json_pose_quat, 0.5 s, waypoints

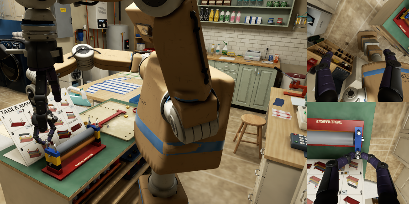R 495 -215 176, 0 0 -100, 64 77 0, 12, tips 0 -14 146, 0 14 146. L 340 231 521, 0 0 -100, 0 -100 0, 126, tips 0 75 146, 0 -74 147. Base. Camera 219 705 725, -20 -90 -38, -98 20 4
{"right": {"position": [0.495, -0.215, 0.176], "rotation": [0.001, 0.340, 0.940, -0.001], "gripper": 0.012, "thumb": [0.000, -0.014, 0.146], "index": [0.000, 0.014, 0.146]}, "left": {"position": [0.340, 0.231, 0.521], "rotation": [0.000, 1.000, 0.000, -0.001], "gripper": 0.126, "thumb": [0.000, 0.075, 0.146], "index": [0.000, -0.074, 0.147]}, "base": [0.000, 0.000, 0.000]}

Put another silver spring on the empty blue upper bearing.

{"right": {"position": [0.495, -0.215, 0.150], "rotation": [0.003, 0.340, 0.940, 0.000], "gripper": 0.000, "thumb": [0.000, -0.009, 0.144], "index": [0.000, 0.008, 0.144]}, "left": {"position": [0.340, 0.232, 0.521]}}
